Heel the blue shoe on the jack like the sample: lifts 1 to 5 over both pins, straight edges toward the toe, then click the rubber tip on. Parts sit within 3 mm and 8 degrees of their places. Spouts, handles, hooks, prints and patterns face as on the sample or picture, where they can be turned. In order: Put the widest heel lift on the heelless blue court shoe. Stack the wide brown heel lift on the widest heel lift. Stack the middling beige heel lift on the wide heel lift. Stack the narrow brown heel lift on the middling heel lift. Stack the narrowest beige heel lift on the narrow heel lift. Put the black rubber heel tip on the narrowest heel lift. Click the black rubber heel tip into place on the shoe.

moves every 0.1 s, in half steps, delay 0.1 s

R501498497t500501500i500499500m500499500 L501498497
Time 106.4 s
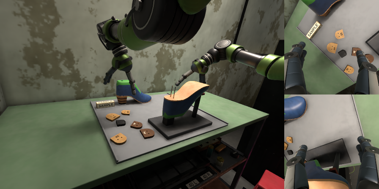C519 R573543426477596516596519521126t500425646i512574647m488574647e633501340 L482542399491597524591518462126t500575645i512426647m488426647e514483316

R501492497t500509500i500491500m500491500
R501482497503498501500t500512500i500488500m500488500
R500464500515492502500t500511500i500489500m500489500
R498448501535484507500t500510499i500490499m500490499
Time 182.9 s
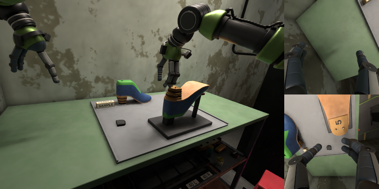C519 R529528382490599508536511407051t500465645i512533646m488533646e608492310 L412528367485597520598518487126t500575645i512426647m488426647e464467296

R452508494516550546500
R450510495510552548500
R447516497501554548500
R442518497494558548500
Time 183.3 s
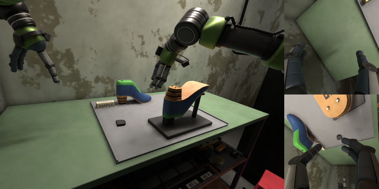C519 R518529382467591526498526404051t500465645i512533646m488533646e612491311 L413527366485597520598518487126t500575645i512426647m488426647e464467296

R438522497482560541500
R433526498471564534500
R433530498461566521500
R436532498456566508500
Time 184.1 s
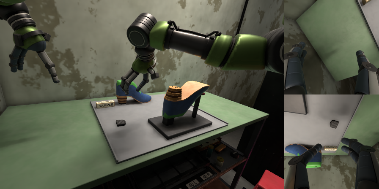C519 R497540382467592521430491429051t500465645i512533646m488533646e583492325 L412527366485597520598518487126t500575645i512426647m488426647e464467296

R456548501461552463500
R461554500467546464500
R471560499478532471500
R485560498487520482500
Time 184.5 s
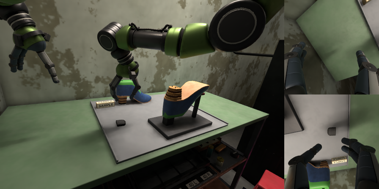C519 R488550382494600503408496460051t500465645i512533646m488533646e557484336 L412528366485597520598518487126t500575645i512426647m488426647e465467295

R496548498495510491500
R503530498
R503514498
hold
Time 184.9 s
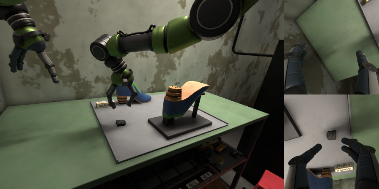C519 R487557382500600500406500466051t500465645i512533646m488533646e546477341 L412528366485597520598518487126t500575645i512426647m488426647e465468295

hold
hold
R503500501
R503508501e495506503 L502508499e496506505
R504524500e495522503 L503524498e496522505
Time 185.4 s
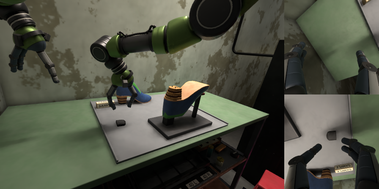C519 R487558382500600500406500466051t500465645i512533646m488533646e546476342 L412528366485597520598518487126t500575645i512426647m488426647e465468295

R503542498e493536504 L503542498e498536504
R503550498e493542504 L503550498e498544504
R502548499e493544504 L503548501e496544505
R502536499e497542502 L503536501e496540505
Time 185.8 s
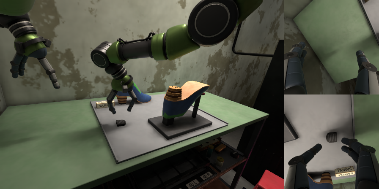C519 R487563382500600500406500466051t500465645i512533646m488533646e546482342 L412533366485597520598518487126t500575645i512426647m488426647e465473295

hold
L503504498
R504500500
hold
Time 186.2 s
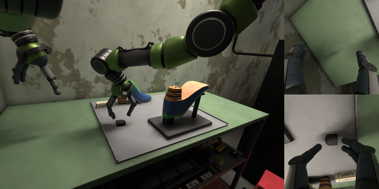C519 R487569382500600500406500466051t500465645i512533646m488533646e546488342 L412539367485597520598518487126t500575645i512426647m488426647e465479295

hold
hold
R503508498
R506518499498500501500
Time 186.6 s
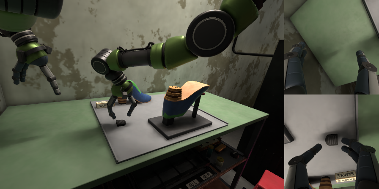C519 R487569382500600500406500466051t500465645i512533646m488533646e546488342 L412539366485597520598518487126t500575645i512426647m488426647e465479295

R506528499
R506532499
R503532498
R503528498
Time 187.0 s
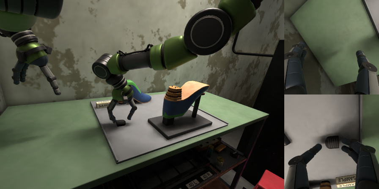C519 R487574381500600499406500466051t500465645i512533646m488533646e545487342 L412539366485597520598518487126t500575645i512426647m488426647e465479295

R503522498
R502516499
R503510501
hold
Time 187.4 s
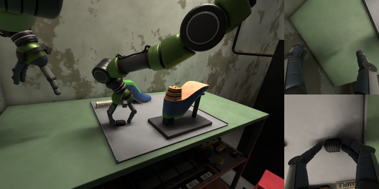C519 R487578381500600499406499466051t500465645i512533646m488533646e543485343 L412539366485597520598518487126t500575645i512426647m488426647e465479295

R504506500t500504501i500496501m500497501
Rt500511500i500489500m500490500
Rt500501500i500499500m500499500 L501500502
Rt500506499i500496499m500496499
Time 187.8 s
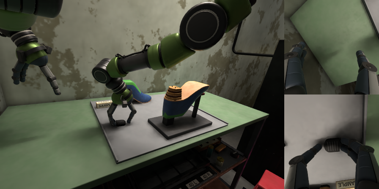C519 R487578381500600499406499466049t500465646i512532647m488531647e542484344 L413539366485597521598518487126t500575645i512426647m488426647e465479295

Rt500510498i500493499m500495499
Rt500511498i500492499m500494499
hold
Ri500492499m500494499
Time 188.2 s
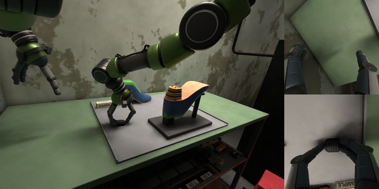C519 R487578381499600499406499466038t500472644i512528646m488526646e542484344 L412539366485597521598518487126t500575645i512426647m488426647e464478296

Rt500506499
hold
R507506500500498500500
hold
hold
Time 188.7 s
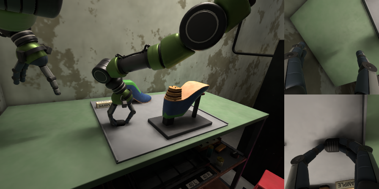C519 R487578381499600499406499466037t500472644i512527646m488526646e542484344 L412539366485597521598518487126t500575645i512426647m488426647e464479296

hold
R506500499 L503494501
R506488499e497480502 L503480501e498480504
R506470499e497462502 L503462501e497462502
R504450500e497448502 L503448498e497448502
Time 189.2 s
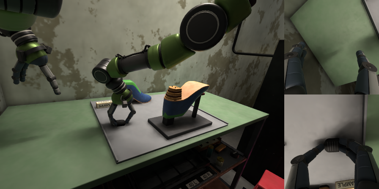C519 R487578381499600499406499466037t500473644i512527646m488526646e542484344 L412538366485597520598518487126t500575645i512426647m488426647e464478296

R505444497t500507499m500494499e497444502 L505444497e497444502
R505450497e493442504 L505452497e498444504
R503466498e490456506 L503468498e496458505
R503484501
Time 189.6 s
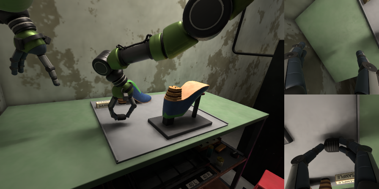C519 R487570381499600499406499465037t500472645i512526646m488526646e543476343 L412529366485597521598518487126t500575645i512426647m488426647e465470295

hold
hold
hold
hold
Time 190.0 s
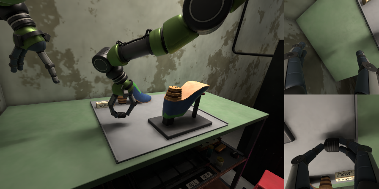C519 R487568382499600499406499465037t500472645i512526646m488526646e542473344 L412528366485597520598518487126t500575645i512426647m488426647e465467295

R505490497
R510482497501502502500
R519464496504506507500
R529446494508514514500
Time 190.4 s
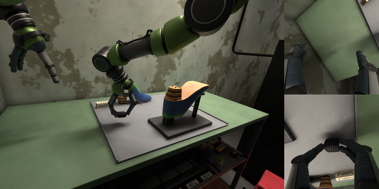C519 R488567381499600499406499466037t500472645i512526646m488526646e544475343 L412528366485597520598518487126t500575645i512426647m488426647e465468295

R540436493514528527500
R543436490516542539500
R543442490517554548500
R540448490513562553500
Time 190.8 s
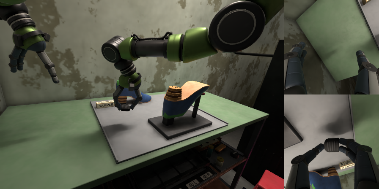C519 R492559381489599505403491476037t500472645i512526646m488526646e561485336 L412528366485597520598518487126t500575645i512426647m488426647e465468295

R537452492506568552500
R538456494497570550500
R536456495489574544500
R538458494480574540500
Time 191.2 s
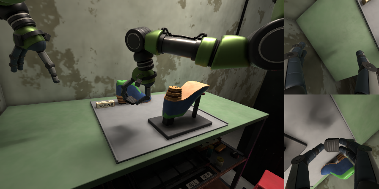C519 R498549380463590523410459515037t500472645i512526646m488526646e580492328 L412527366485597520598518487126t500575645i512426647m488426647e464467295

R537458492472576535500
R540458493468576533500
R540458493465574528500
R543460493463574527500
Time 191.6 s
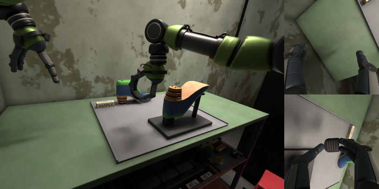C519 R504541379455584530438446557037t500472645i512526646m488526646e590493323 L412528366485597520598518487126t500575645i512426647m488426647e464467296

R543460493463574527500
R544462492462576525500
R546464491462576525500
R546466491462576523500
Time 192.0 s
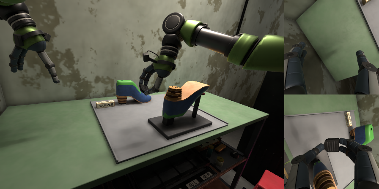C519 R511534378455584532479456587037t500472645i512526646m488526646e597493318 L412528366485597520598518487126t500575645i512426647m488426647e464467296

R546468491460576519500
R546468491460574515500
R547472493457574507500
R545474494457572498500
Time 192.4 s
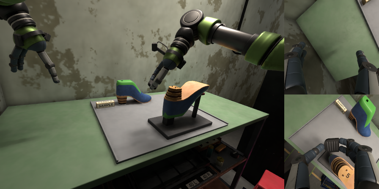C519 R518529376459585531521475595037t500472645i512526646m488526646e602493311 L413527366485597520598518487126t500575645i512426647m488426647e464467296

R545476494455570487500
R545478494454566478500
R550482494457562470500
R559486493459558466500
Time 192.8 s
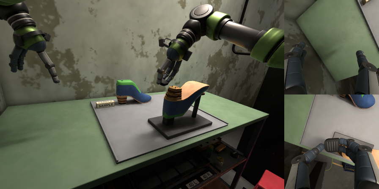C519 R527525375476595521563499578037t500472645i512526646m488526646e602493310 L412527366485597520598518487126t500575645i512426647m488426647e464467296

R565494492467546468500
R567502491476532475500
R550508491486518485500
R533510492
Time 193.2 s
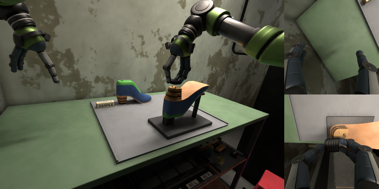C519 R538524374497600504583500556037t500472645i512526646m488526646e600493312 L412528367485597520598518487126t500575645i512426647m488426647e464467296

R514508496
R506504499
hold
hold
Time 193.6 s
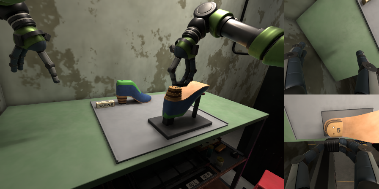C519 R542525373500600501585499553037t500472645i512526646m488526646e601493311 L413527366485597520598518487126t500575645i512426647m488426647e464467296

hold
hold
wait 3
R500500504
R498500513
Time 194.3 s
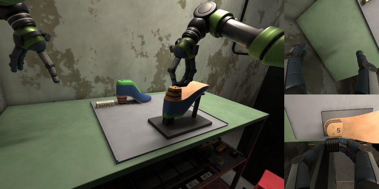C519 R542525373500600501585499553037t500472645i512526646m488526646e601493311 L413527366485597520598518487126t500575645i512426647m488426647e464467296

R497500525501500497500
R494500534
R494504536
R494504534501500497500
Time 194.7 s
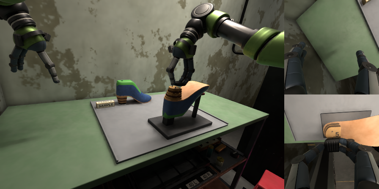C519 R542525376501600502585498553037t500472645i512526646m488526646e599493314 L412527366485597520598518487126t500575645i512426647m488426647e464467296

R497506523
R499506514
R501506506
R501506502
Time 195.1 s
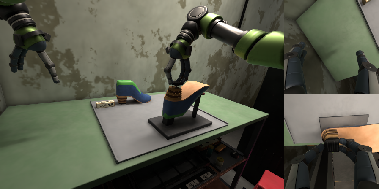C519 R541527382503600501585497553037t500472645i512526646m488526646e596493318 L412528367485597520598518487126t500575645i512426647m488426647e464467296

R500506500
R502506499
R502506499
R502506499
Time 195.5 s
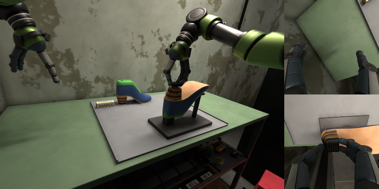C519 R540528382503600502585497553037t500472645i512526646m488526646e596493318 L413528366485597520598518487126t500575645i512426647m488426647e464467296

R501506497
R501506497
hold
hold
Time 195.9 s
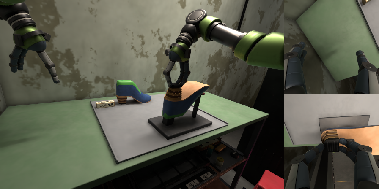C519 R540529382503600502585497553037t500472645i512526646m488526646e596493318 L412528366485597520598518487126t500575645i512426647m488426647e464467296

hold
R502500499498500501500t500506499i500496499m500495499
R502500499498500504500t500502500i500499500m500498500
Rt500499500i500501500m500501500
Rt500498500i500502500m500502500
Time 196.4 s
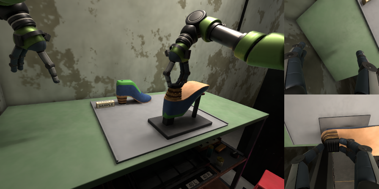C519 R540529382502600501585498553037t500472645i512527646m488526646e596493318 L412528366485597520598518487126t500575645i512426647m488426647e464467296

Rt500497500i500503500m500503500
Ri500502500
Rt500499500m500502500
Ri500501500m500502500
R503496498500502500500t500499500i500501500
R503490498498506501500
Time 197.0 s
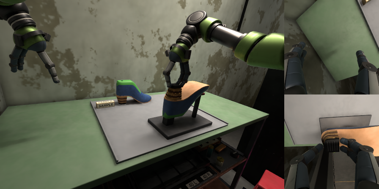C519 R540530382501600501585499553044t500469645i512530646m488529646e596493318 L412528366485597520598518487126t500575645i512426647m488426647e464467296

R502484499499508503500
R501480497
R498482497t500508500i500492500m500492500
R498486497t500511500i500488500m500488500
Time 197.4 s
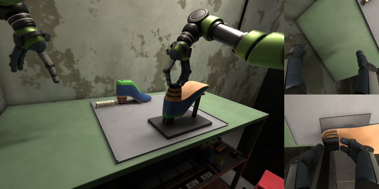C519 R540527382500600500586500550045t500468645i512530646m488530646e596493318 L412527366485597520598518487126t500575645i512426647m488426647e464467296

R495490496t500511500i500488500m500488500
R495494496t500511500i500488500m500488500
R495496496t500506500i500496500m500496500
Rt500506498i500495498m500495498
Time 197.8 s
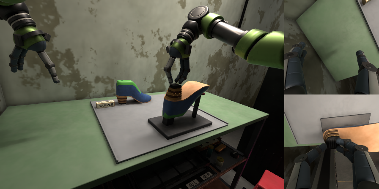C519 R540526382500600500587500550021t500480645i512518647m488518647e596493318 L412528366485597520598518487126t500575645i512426647m488426647e464467296

R498500497t500502500i500497500m500497500
R498502497t500503500i500496500m500496500
Rt500502501i500497501
R501504497t500500501i500499500m500499500
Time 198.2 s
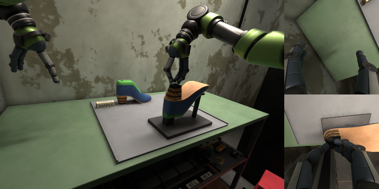C519 R539526381500600500587500550011t500485645i512513646m488513646e596493318 L412527366485597520598518487126t500575645i512426647m488426647e464467296

R501506497t500509496i500493497m500493497
R501506497t500502500i500499500m500499500
R502508499t500506498i500496499m500496499
R502512499t500508497i500493498m500493498
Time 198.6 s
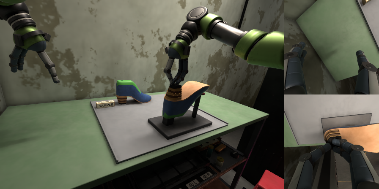C519 R539527381500600500587500550003t500490644i512510645m488510645e596493318 L412528366485597520598518487126t500575645i512426647m488426647e464467296

R502516499t500497501i500502501m500502501
R501520497t500495503m500504502
R501524497i500507503m500507503
R501528497t500493504m500507504
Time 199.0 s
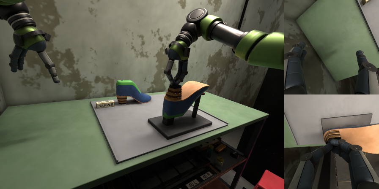C519 R539528381500600501587500550000t500494642i512506644m488506644e596493318 L413527366485597520598518487126t500575645i512426647m488426647e464467296

R502532499t500491504i500508504m500508504
R503536498t500490504i500508504m500508504
Rt500488505i500509505m500509505
Rt500487505i500510505m500510505
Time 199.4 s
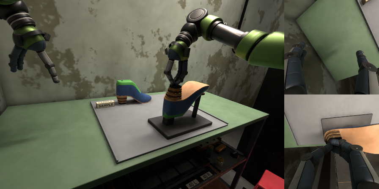C519 R539528381500600501587500550000t500494643i512507644m488507644e596493318 L413527366485597521598518487126t500575645i512426647m488426647e464467296

R499502503500500500500t500485506i500512505m500512506
Rt500484506m500513506
Rt500483506i500513505m500513506 L501500502
Rt500491503m500511504
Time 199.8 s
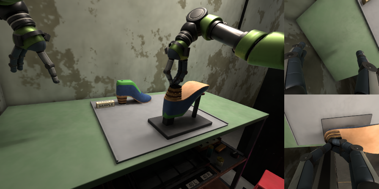C519 R538527382500600501587500550006t500488646i512511647m488510646e596494318 L412528366485597521598518487126t500575645i512426647m488426647e464467296

Rt500504499m500511504
R506508499t500508497
R506506499t500508497
R504504500
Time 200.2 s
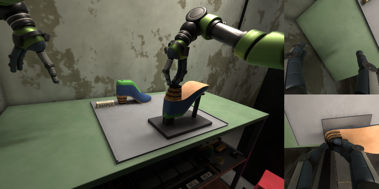C519 R538527382500600501587500550013t500483647i512514648m488512647e596493318 L412528366485597521598518487126t500575645i512426647m488426647e464467296

R504502500i500506502
R503500498i500505502
R503500498i500503501m500508502
R503500498t500501500i500501500m500506501
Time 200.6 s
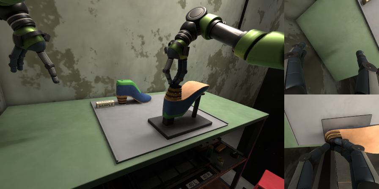C519 R538527382500600501587500550011t500487646i512516648m488514648e596493318 L412528366485597520598518487126t500575645i512426647m488426647e464467296

R505508497i500499500m500504501
R509522495497500499500i500497499m500502500
R509520495i500495498m500501500
R509508495t500499500
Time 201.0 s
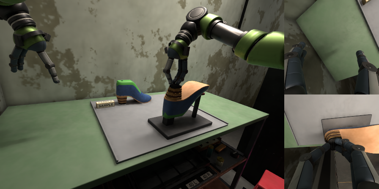C519 R538527382500600501587500550011t500488645i512516648m488516648e596493318 L413528366485597520598518487126t500575645i512426647m488426647e464467296

R506498494t500490500i500506499m500512500
R503492493t500480500i500517499m500522500
R502488496t500477499i500520499m500526499
R503488498t500487500i500513500m500515499
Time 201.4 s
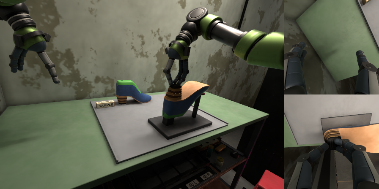C519 R539527381500600500587500550017t500483645i512516647m488518647e596493318 L412528366485597520598518487126t500575645i512426647m488426647e464467296

R505492501m500502499
R508496502t500501500m500495500
Rt500501500
R507498503
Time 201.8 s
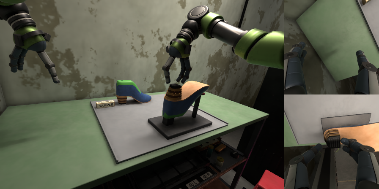C519 R539525381500600500587500550050t500467645i512531646m488535646e596493318 L413528366485597520598518487126t500575645i512426647m488426647e465467295

R505500501
R507502500m500499500
R506504499
R504506500
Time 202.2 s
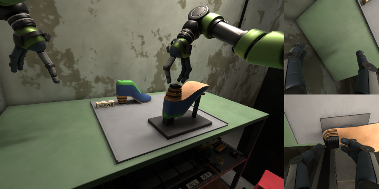C519 R540526382500600500587500550047t500467645i512531646m488532646e596493318 L412528366485597520598518487126t500575645i512426647m488426647e464467295

R502508499
R502510499
R502512499
R502514499
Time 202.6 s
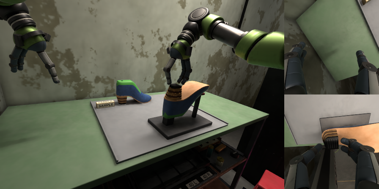C519 R541527382500600500587500550047t500467645i512531646m488532646e596493318 L413528366485597520598518487126t500575645i512426647m488426647e464467295

R501516497
R501514497
R501510497
R502504499
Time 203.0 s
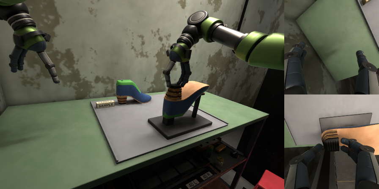C519 R541529382500600500587500550047t500467645i512531646m488532646e597493317 L412528366485597520598518487126t500575645i512426647m488426647e464467295

hold
hold
Rt500505500i500495500m500495500
hold
Rt500505500m500495500
